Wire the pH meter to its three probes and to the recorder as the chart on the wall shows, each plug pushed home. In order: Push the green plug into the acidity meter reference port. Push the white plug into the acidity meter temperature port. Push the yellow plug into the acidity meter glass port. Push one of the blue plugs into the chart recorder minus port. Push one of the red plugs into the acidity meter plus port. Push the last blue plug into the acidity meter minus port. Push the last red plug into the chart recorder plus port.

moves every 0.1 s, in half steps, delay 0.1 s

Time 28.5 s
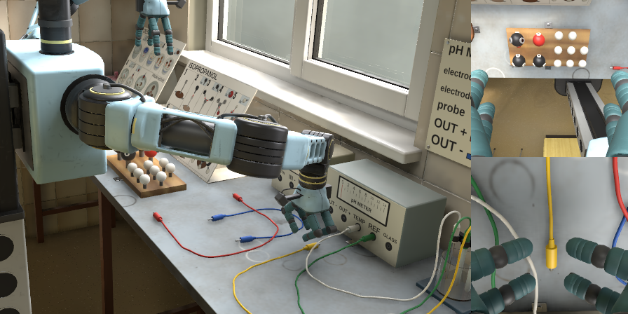C521 R548659536501600501450500587025t519479609i519521609m481521609r481480609e513582471 L449573638500600500552500414112t519566631i519434631m481434631r481566631e380548653

hold
R498504498
hold
hold
hold
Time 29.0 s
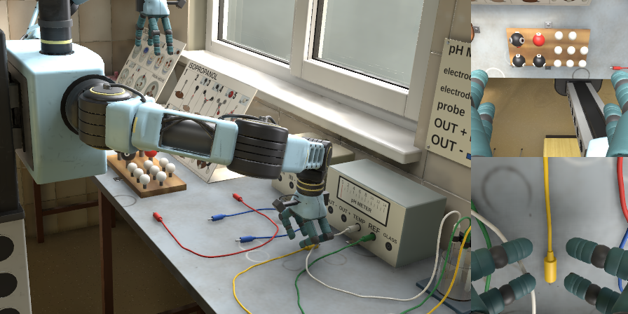C521 R548662536500600500450500587025t519479609i519521609m481521609r481480609e513583472 L449573638500600500552500414112t519566631i519434631m481434631r481566631e380548653

R498514500
R498530500498500498500
R498540500
R498538500
R498526498
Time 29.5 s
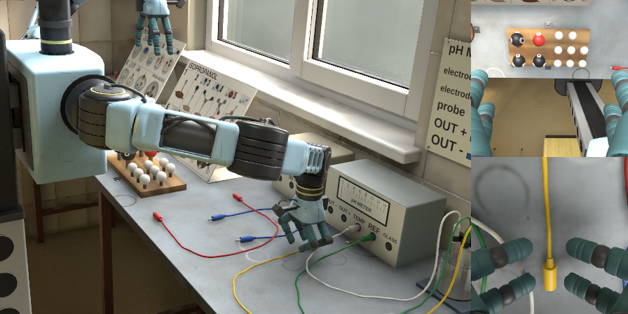C521 R548666536500600499450501587025t519479609i519521609m481521609r481480609e513584473 L449573638500600500552500414112t519566631i519434631m481434631r481566631e380548653

hold
hold
hold
R498504498
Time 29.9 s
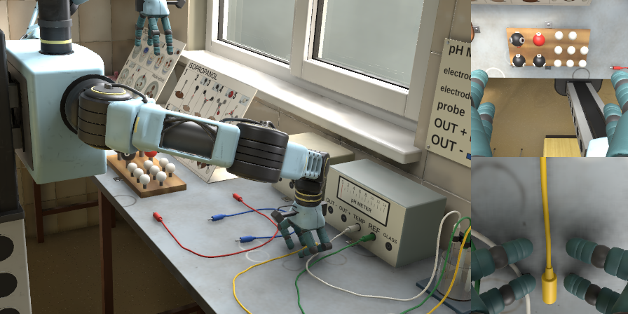C521 R548669536500600499450501587025t519480609i519520609m481520609r481480609e513585474 L449573638500600500552500414112t519566631i519434631m481434631r481566631e380548653

hold
Rt500505500i500495500m500496500r500505500
hold
Rt500505500m500496500
Rt500505501i500496501m500496501r500504501
Rt500504501i500496501m500496501r500504501
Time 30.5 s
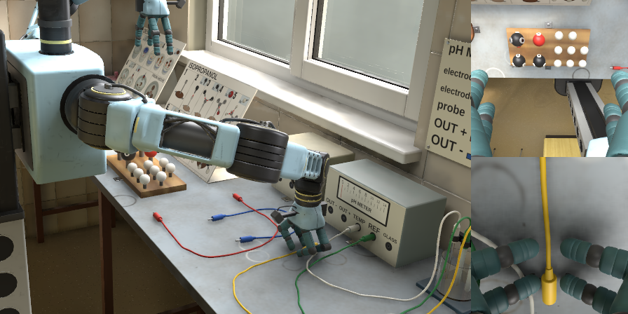C521 R548669536500600499450501587015t519485608i519516608m481517608r481484608e513585474 L449573638500600500552500414112t519566631i519434631m481434631r481566631e380548653

Rt500504501i500496501m500496501r500504501
Rt500505500i500496500m500496500
Rt500505500i500495500m500501500r500499500
Rt500505500i500495500
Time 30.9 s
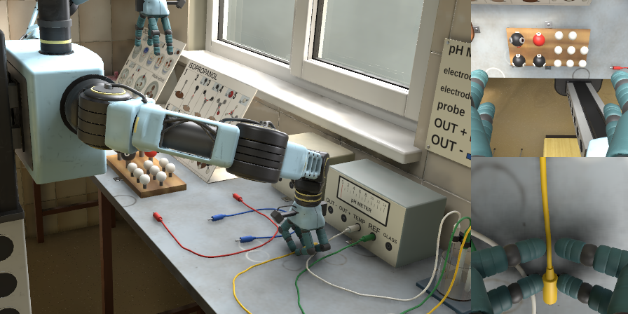C521 R548669536501600499450501587004t519491609i519511609m481513609r481487609e513585474 L449573638500600500552500414112t519566631i519434631m481434631r481566631e380548653

Rt500505500i500495500
Rt500505500i500495500
Rt500505500i500495500
Rt500503498i500495497m500495498r500505498
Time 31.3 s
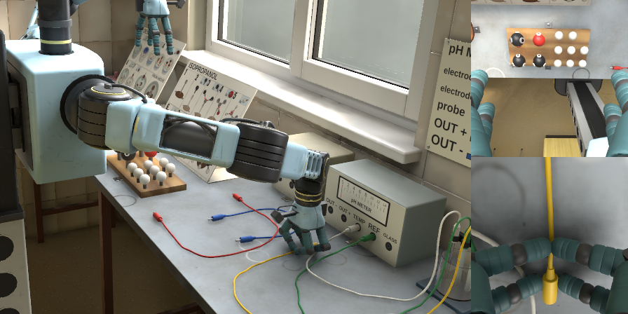C521 R548669536500600499450501587000t519495610i519508609m481515609r481486609e513585474 L449573638500600500552500414112t519566631i519434631m481434631r481566631e380548653

Rt500509492i500486488m500485490r500515490
Rt500514485i500479478m500479481r500521481
Rt500515484i500478476m500479479r500522479
R498492498t500514485m500480480
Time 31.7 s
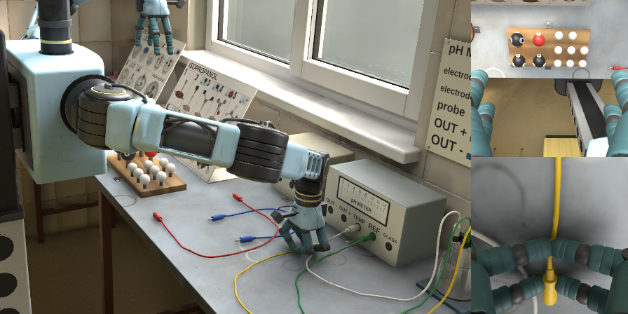C521 R548669536500600499450501587000t519496608i519507608m481511607r481489607e513585474 L449573638500600500552500414112t519566631i519434631m481434631r481566631e380548653

R498472498t500514486i500479478m500480481r500520480
R507446493502500498500
R522422483503500496500
R546418468507500491500
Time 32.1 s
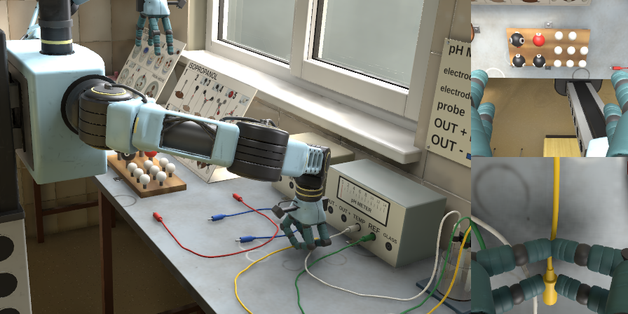C521 R548664536501600500451501587000t519496608i519507608m481511607r481489607e513584473 L449573638500600500552500414112t519566631i519434631m481434631r481566631e380548653

R572436448509498489500
R594462435510498485500
R610488427510498483500
R610508433510498483500
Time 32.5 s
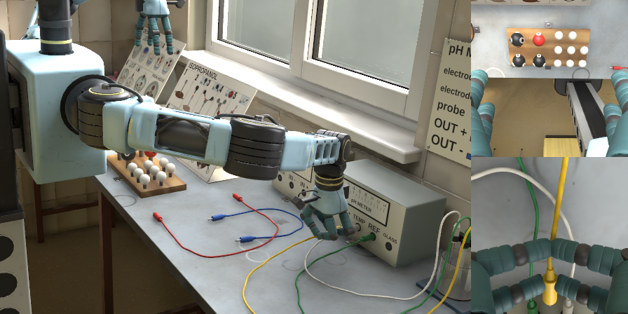C521 R561654528507600505450499586000t519496608i519507608m481511607r481489607e511581467 L449573638500600500552500414112t519566631i519434631m481434631r481566631e380548653

R606530448508498485500
R587540469504498487500
R561542490503498492500
R534534502
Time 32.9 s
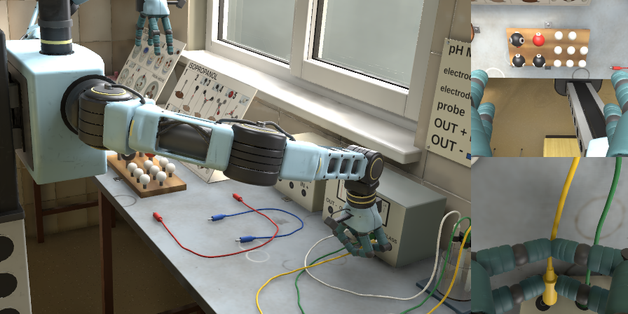C521 R578659520514599510449499586000t519496608i519507608m481511607r481489607e512583468 L449573638500600500552500414112t519566631i519434631m481434631r481566631e380548653

R515520504
R504508503
hold
hold
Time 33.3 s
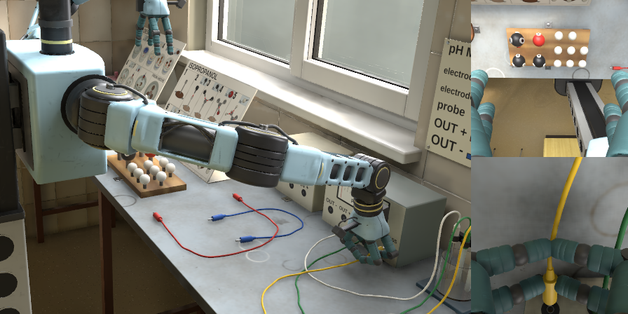C521 R581662521516598510448499586000t519496608i519507608m481511607r481489607e513586472 L449573638500600500552500414112t519566631i519434631m481434631r481566631e380548653

hold
R502498504
R505498507
R509498509
R509500507
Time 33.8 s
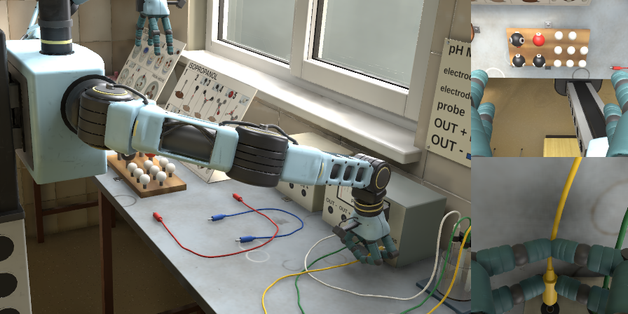C521 R582662521516598510448500586000t519496608i519507608m481511607r481489607e513586473 L449573638500600500552500414112t519566631i519434631m481434631r481566631e380548653

R509502505
R509502505
R507498505
R507494505
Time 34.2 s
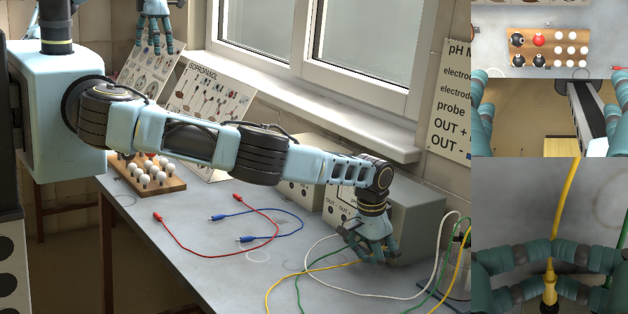C521 R584663522516598510448500586000t519496608i519507608m481511607r481489607e514587476 L449573638500600500552500414112t519566631i519434631m481434631r481566631e380548653

R507492505
R509490507
R511490507
R513490508
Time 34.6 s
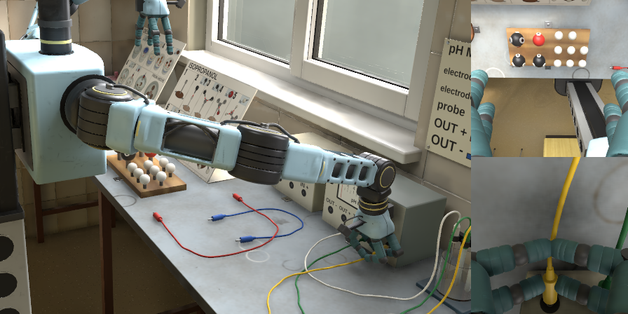C521 R585662523516598510448500586000t519496608i519507608m481511607r481489607e514587477 L449573638500600500552500414112t519566631i519434631m481434631r481566631e380548653

R515492510
R518494512
R515496510
hold
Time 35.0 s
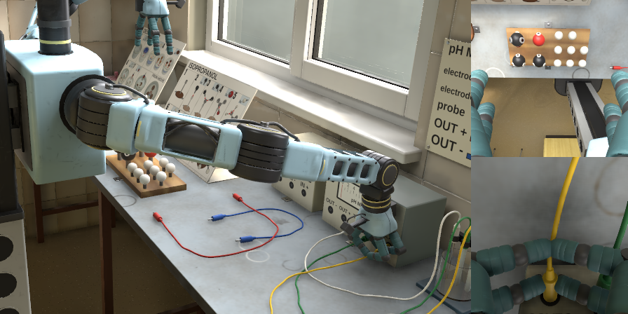C521 R586661523515598510448500586000t519496608i519507608m481511607r481489607e514587480 L449573638500600500552500414112t519566631i519434631m481434631r481566631e380548653

R507498505
R500498502
R496500499
R494498499
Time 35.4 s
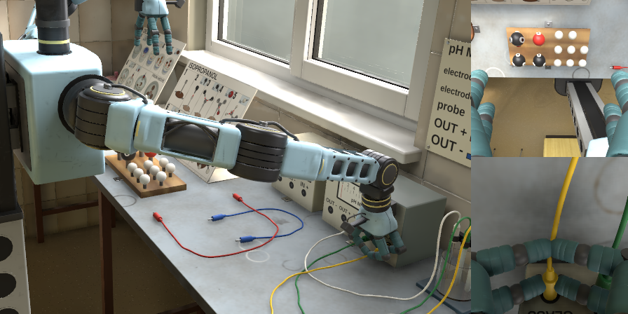C521 R586661524516598510448500586000t519496608i519507608m481511607r481489607e514587480 L448573638500600500552500414112t519566631i519434631m481434631r481566631e380548653

R494498499
hold
hold
hold
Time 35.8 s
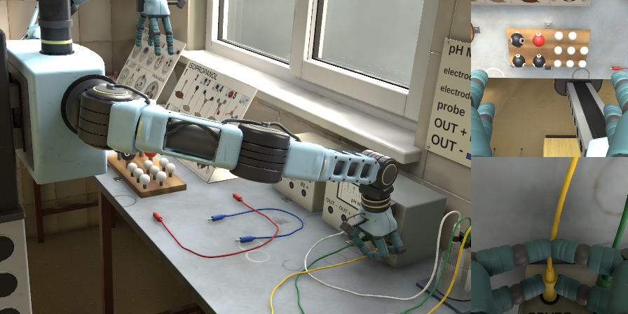C521 R586661524516598510448500586000t519496608i519507608m481511607r481489607e514587478 L449573638500600500552500414112t519566631i519434631m481434631r481566631e380548653

Rm500481482r500520481
Rt500508491i500486486m500486488r500515487
Rt500494498i500500496m500498497r500502497
Rt500486501i500512501m500508502r500492501
Rt500484502i500515502m500510502r500490501
Rt500486503i500515503m500510503r500490502
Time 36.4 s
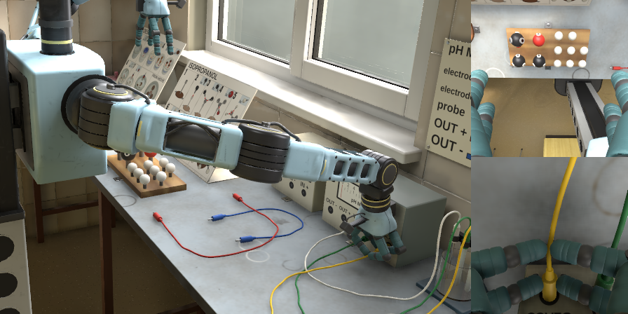C521 R586661524516598510448500586008t519487608i519511607m481515607r481485608e514587478 L449573638500600500552500414112t519566631i519434631m481434631r481566631e380548653

Rt500494501i500507501m500505501r500495501
Rt500499500
R498496498m500499500
R491484495i500499500r500501500
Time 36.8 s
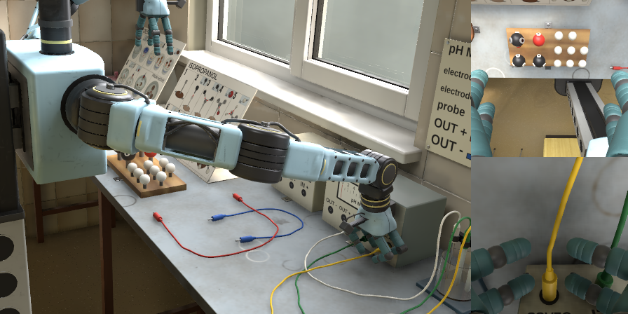C521 R586661523516598510448500586026t519479609i519521609m481521609r481479609e514587478 L449573638500600500552500414112t519566631i519434631m481434631r481566631e380548653

R481466492500498500500
R464450489500486500500e494468456
R450444488500470502500
R437448494498448502500
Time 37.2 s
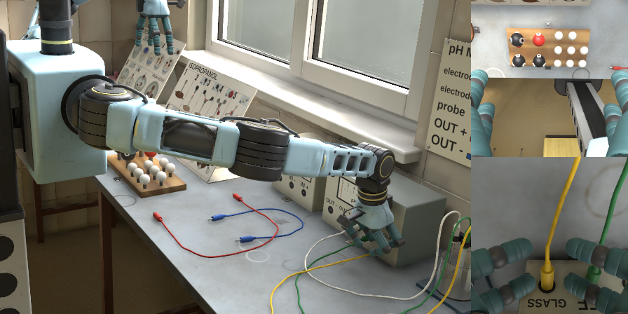C521 R582656522516598511445500583025t519479609i519520609m481520609r481480609e513584474 L449573638500600500552500414112t519566631i519434631m481434631r481566631e380548653

R428460501497430504500
R426474508495416505500
R429484513495408505500
R432492517495406505500
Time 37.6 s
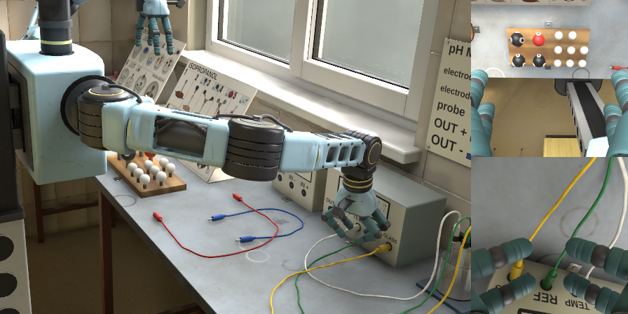C521 R571649523510599513417501556025t519479609i519520609m481520609r481480609e511580465 L449573638500600500552500414112t519566631i519434631m481434631r481566631e380548653

R436496520495404505500
R440500522494404503500
R442500522494404501500
R443500524494404501500
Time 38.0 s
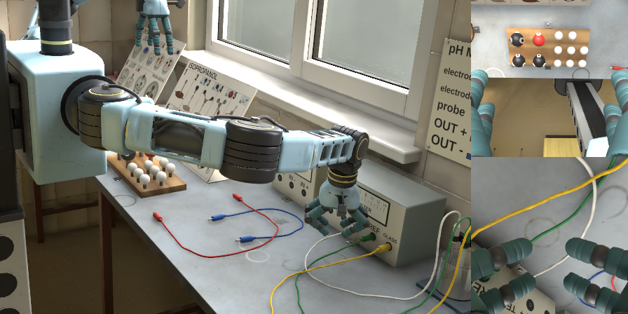C521 R561649526501599513400500504025t519479609i519520609m481520609r481480609e510580463 L449573638500600500552500414112t519566631i519434631m481434631r481566631e380548653

R445498525494402501500
R445498529496402499500e508492515
R446500531496402499500
R444500532496404497500
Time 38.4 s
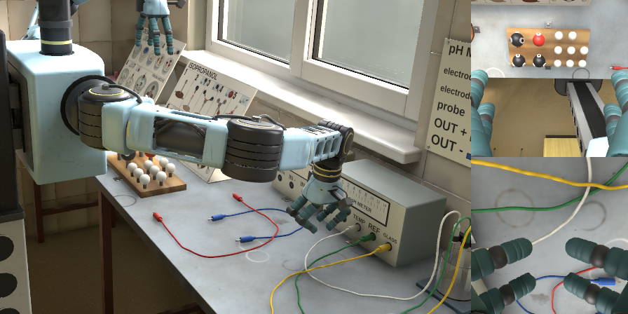C521 R551649530496600508414500450025t519479609i519520609m481520609r481480609e510580464 L449573638500600500552500414112t519566631i519434631m481434631r481566631e380548653

R440500532496404497500
R438498534498404496500
R434500537498404496500
R432502539499406496500
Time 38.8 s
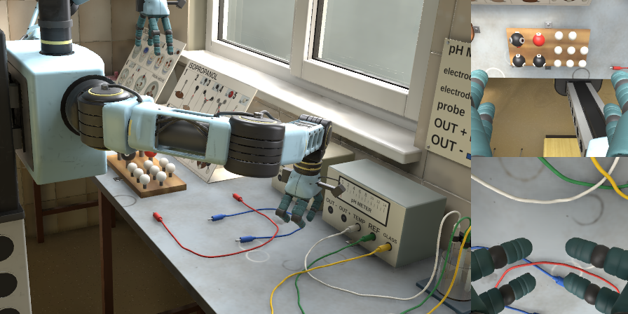C521 R542649536495600503454500411025t519479609i519520609m481520609r481480609e511579466 L449573638500600500552500414112t519566631i519434631m481434631r481566631e380548653

R428506540499406494500
R425514540501410494500
R422524538501414496500e509500525
R432540533501426496500e508508527
